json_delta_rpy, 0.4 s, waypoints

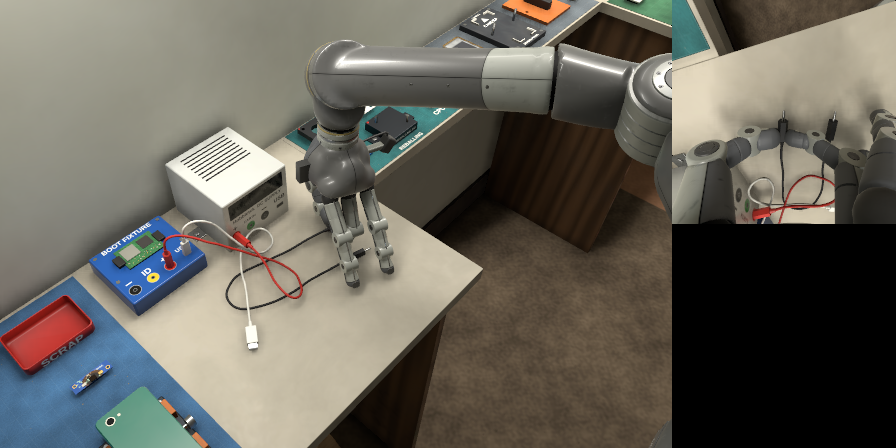R 686 -120 10, -3 8 -100, -93 36 6, 4, tips 0 -16 158, 30 114 165, 0 11 160, -30 114 165. Camera 251 394 754, 43 -52 -74, -77 -64 0

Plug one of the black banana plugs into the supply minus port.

{"arm": {"position": {"x": -0.1, "y": -0.5, "z": 26.3}, "rotation": {"roll": 0.0, "pitch": -0.1, "yaw": 0.0}, "grip": 0.00, "thumb": {"thumb_x": 0.0, "thumb_y": 4.6, "thumb_z": -1.9}, "index": {"index_x": 0.0, "index_y": 1.7, "index_z": -1.1}, "middle": {"middle_x": 0.0, "middle_y": -7.4, "middle_z": -3.8}, "ring": {"ring_x": 0.0, "ring_y": 1.6, "ring_z": -1.0}}}
